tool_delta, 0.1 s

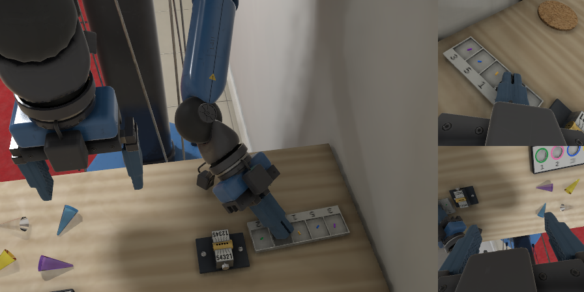R -148 411 290, 0 100 0, -99 0 -15, 94. L 103 623 343, 61 57 -55, -67 0 -74, 2. Camera 1445, 0 77 64, 100 0 0

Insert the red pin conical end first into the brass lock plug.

R500500500 L506500497499494501502
